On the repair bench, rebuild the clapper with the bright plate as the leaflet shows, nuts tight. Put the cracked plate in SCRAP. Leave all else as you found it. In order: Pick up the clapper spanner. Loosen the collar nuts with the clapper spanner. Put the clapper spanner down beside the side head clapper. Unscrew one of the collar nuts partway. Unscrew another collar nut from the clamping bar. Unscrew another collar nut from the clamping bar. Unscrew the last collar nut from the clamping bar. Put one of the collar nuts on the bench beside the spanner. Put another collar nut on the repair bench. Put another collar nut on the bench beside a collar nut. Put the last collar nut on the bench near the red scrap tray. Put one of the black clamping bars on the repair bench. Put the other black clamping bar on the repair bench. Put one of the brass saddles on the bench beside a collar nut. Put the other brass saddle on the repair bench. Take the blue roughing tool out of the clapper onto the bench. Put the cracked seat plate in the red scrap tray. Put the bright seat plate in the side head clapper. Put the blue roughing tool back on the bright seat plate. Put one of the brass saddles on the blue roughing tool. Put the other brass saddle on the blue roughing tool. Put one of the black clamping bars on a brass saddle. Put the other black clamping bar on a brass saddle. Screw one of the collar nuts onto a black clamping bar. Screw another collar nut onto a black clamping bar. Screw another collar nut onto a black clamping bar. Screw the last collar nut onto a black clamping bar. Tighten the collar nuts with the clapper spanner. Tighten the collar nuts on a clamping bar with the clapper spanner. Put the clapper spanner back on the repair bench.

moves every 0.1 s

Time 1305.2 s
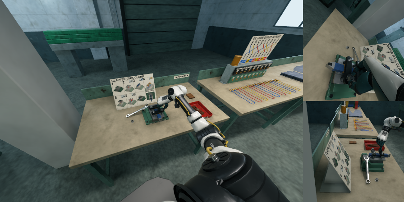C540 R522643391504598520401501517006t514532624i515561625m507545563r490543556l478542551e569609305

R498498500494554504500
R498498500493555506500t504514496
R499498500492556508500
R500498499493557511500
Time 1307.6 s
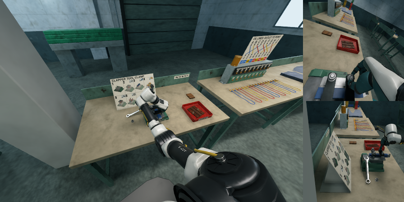C540 R523643390499597524600500505008t515531624i515564626m507545563r490543556l478542551e522618303

R503498499499441500500
R502498500498439498500
R501497501496438496500i500501500m500499503r500498502l500499502
R499498502495439493500m500499507r500499504
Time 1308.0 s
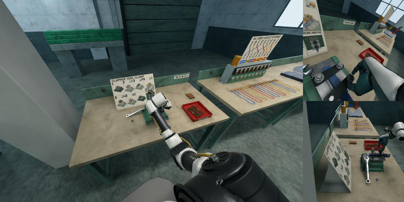C540 R523643391485598513565499576013t515527624i515567626m507545564r490542556l478542552e541626295

R498498502495438491500t500499501i500501500m499498507r500497505l501498505
R497498501497438488500m499500505r500499506l500499504
R497497500499438487500t500499500m499500504l500500503
R496498499502440487500m500500502r500501503l500500502
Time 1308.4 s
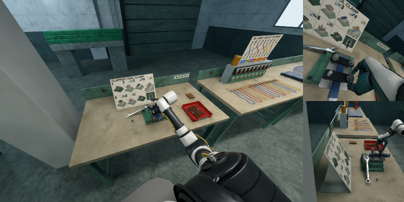C540 R522643390497600500486500599014t515526625i515568626m506543571r490540563l478540556e558621297

R497498498505441488500m500500502r500500502
R498499497507443490500m500501502r500500502l501500501
R500499497508445492500r500500502l501500501
R500498498507446494500
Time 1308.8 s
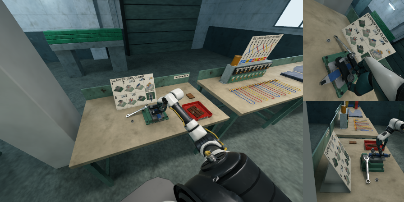C540 R522643390509599512421500561015t515526624i515568626m506544574r490540565l479540558e568614300

R501498498507448497500l500499501
R501498498506448499500
R502499499504448500500l500499501
R502498500502447500500
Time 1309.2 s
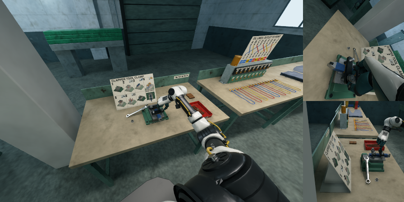C540 R522643390500597524400501495015t515526624i515568626m506544574r490540566l478539559e568607308

R501498500500451501500
R500498499499456501500
R500498499499461500500
R500497498499469500500
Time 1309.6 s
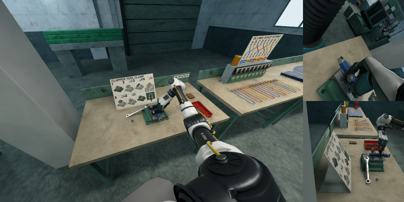C540 R522643391485597520421501439015t515526624i515568626m506544574r490540566l478539560e552599320

R499497497499482499500
hold
hold
hold
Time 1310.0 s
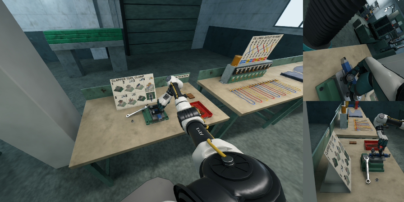C540 R522643390483597517432500427015t515526624i515568626m506544574r490540566l478539560e546594324

R500497497500500500500t500504500i500494500
hold
R499498498t500504500i500494499
Rt500504500i501494500
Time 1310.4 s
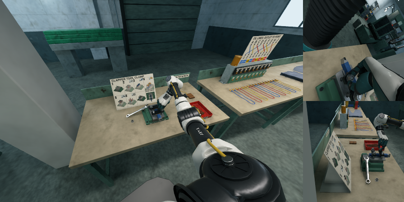C540 R522643390482597517432500427009t515529624i515563626m506544574r490540566l478539560e546594324

Ri500499500
Rt500501500i500498499
Rt500506498i500492497m500500499r500500499l501500499
Rt501512496i502486495m500500497r500500497l501500497
R500498498500502500500t501514496i502484495
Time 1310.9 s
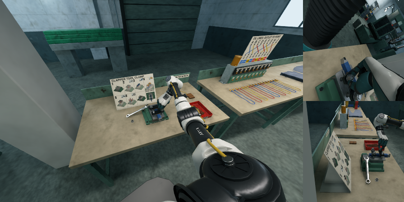C540 R522643390482597517432500427006t515531624i515561625m506544573r490540565l479539558e546594324

R500498498500513500500t501514496m500500497r500500497l501500497
R500498498500526500500m500500497r500500497l501501497
R500498497501534500500m500500497
R499498497500540500500m500500497r500500497l500500498
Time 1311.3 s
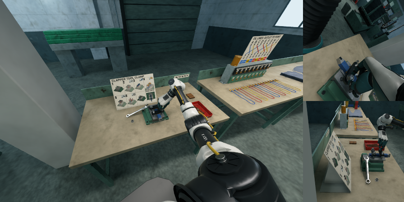C540 R522643390490597522411501454006t515532624i515561625m506545569r490540561l479540554e556601318

R498498498499546500500m500500497l500500498
R498498499498550500500t502513496i503484494m500500497r500501497l500500498
R498498499497552500500
R498498499496554501500m500500497r500501498l500501499
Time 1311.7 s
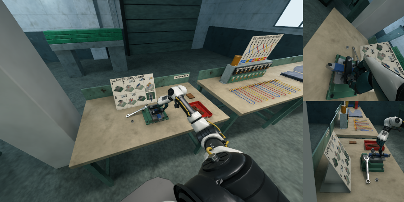C540 R522643390505598520402501519006t514532624i516561625m506545566r490541558l479540552e569608306

R499498500494554503500
R500498500493555505500
R500498500492556508500t503514496m500500498r500501499l500501499
R501498500493557510500
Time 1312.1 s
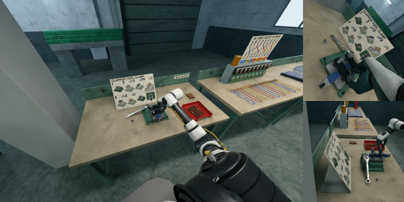C540 R522643390506600505440500580006t514532624i516561625m506545563r490542557l478541551e567615300

R502498499494558512500
R502498498497561513500r499501499
R502499497499563513500
R501499496502564513500
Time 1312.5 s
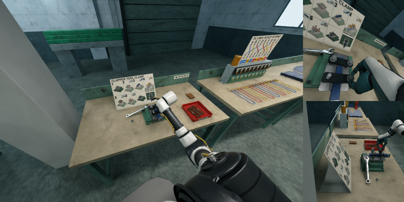C540 R523643390489599502517500599006t515532624i516561625m506545562r490542556l478541551e556622296

R501499496504564511500
R499499495505564508500
R498499496505564505500
R497499496504564502500
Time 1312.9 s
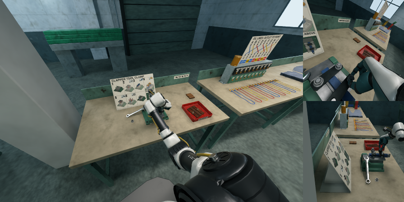C540 R523643390487597520585500552006t515532624i516561625m506545562r490543556l478541551e536625295

R496499497502563501500
R496498498503561502500
R497498498504553502500
R498498498504533501500t504514496i502485495
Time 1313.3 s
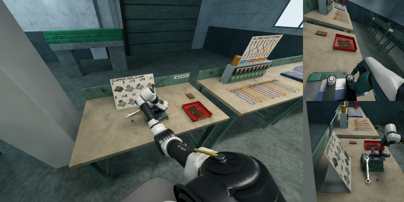C540 R523643390503596528598503479006t514532624i516561625m506545562r490543556l478541551e519615306

hold
hold
hold
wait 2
R499498499
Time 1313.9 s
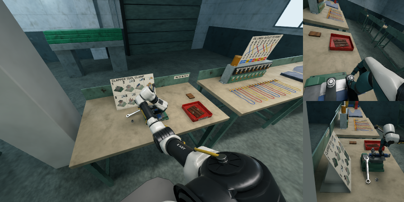C540 R523643390505596528597503475006t515532624i516561625m506545562r490543556l478541551e517613307

R498498500
hold
hold
R499498500497498499500t504512496i502486495
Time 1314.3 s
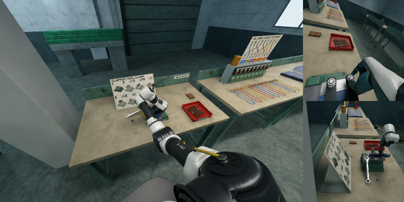C540 R522643390505596528597503475006t515532624i516561625m506545562r490543556l478541551e517613308

R499498500495492498500t502505498i501494498
R500498500496475498500t500499500i500501500
R501498500498457499500t500497500i500502500
R503499499499445500500t500495501i500503500
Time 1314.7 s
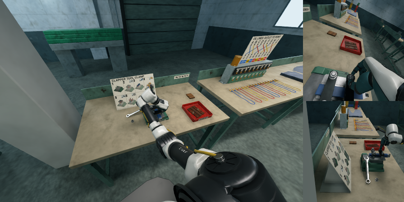C540 R522643390497597523599500515009t515531624i515565626m506545562r490543556l478541551e521617303

R504498499499441500500t500494500i500504499m500500502r500498502l500499502
R503498500498439498500t500496500m500499507r500498506l501498505
R501497501496438496500t500498500i500502500m500501507r500500505l500499504
R499498501495438493500m500500506r500500503
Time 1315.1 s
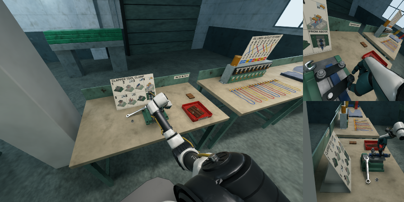C540 R523643391485598511556499583016t515526624i515568625m506545569r490541561l478540555e541626295

R498498501495439491500m500501504r500500502l500500502
R497498501497439488500r500500502
R497497500499439487500m500500502r500500502
R497498499502440487500r500500502l501500502
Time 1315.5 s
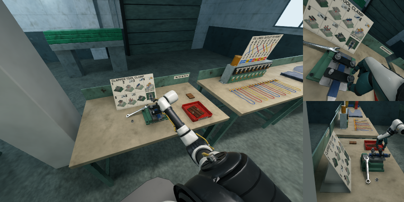C540 R522643391499600500477500597016t515526624i516568625m507545572r490541563l478540557e557621297

R498498498505440488500m500499501r500500502
R499499498507442490500m500499501r500500502
R500499497508445492500m500500501l500500501
R500499497508446494500m500500501r500499501
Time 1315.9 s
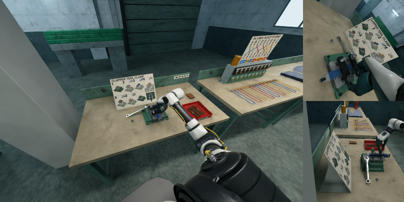C540 R522643391509599514415500553015t515526624i516568625m507544573r490541566l479540559e568614301

R501499497507448497500
R502498498505449498500
R503498499503449500500
R502498500502447500500
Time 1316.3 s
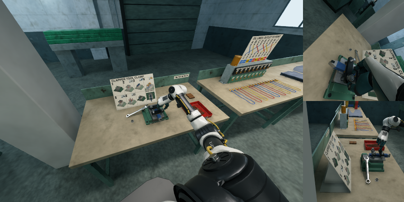C540 R522643391498597524401501486015t515526624i516568625m507544574r490540566l478540559e567607308

R501498500501451501500
R500498499500458501500
R501498499499463500500
R500498498499469499500
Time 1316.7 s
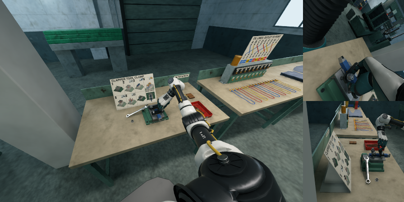C540 R522643391484597520424500435015t515526624i516568625m507544574r490540566l478540559e552599320

R499497497499480499500
hold
hold
hold
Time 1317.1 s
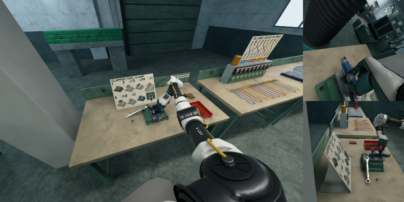C540 R522643391482597517432500427015t515526624i516568625m507544574r490540566l478540559e545594324

hold
hold
R499498497
R499497496
